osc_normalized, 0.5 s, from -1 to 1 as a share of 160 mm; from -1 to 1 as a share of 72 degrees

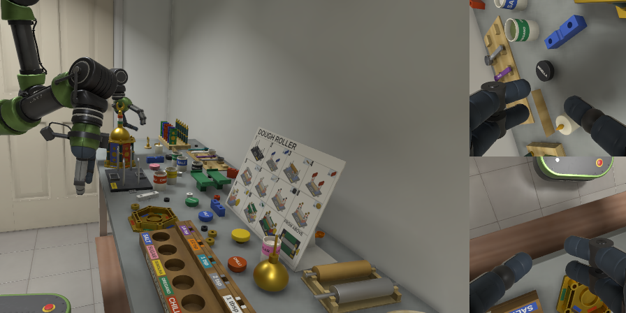R 427 -387 167, -14 24 -96, -9 96 26, 26, tips 0 -22 145, 12 22 146, -12 22 146. L 475 413 153, 67 -24 -71, -66 24 -71, 28, tips 0 22 145, 12 -22 146, -12 -22 146. Base. Camera 617 -1137 456, 20 94 -26, 98 -18 10

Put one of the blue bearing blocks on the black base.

[-0.121, 0.592, -0.059, 0.067, -0.054, 0.242, 0.49, 0.000, 0.000, 0.000, 0.000, 0.000, 0.000, 0.000, 0.000, 0.000, 0.003, 0.004, 0.000, -0.001, -0.002, -0.001, 0.50, 0.000, 0.000, 0.000, 0.000, 0.000, 0.000, 0.000, 0.000, 0.000, 0.000, 0.000, 0.000]
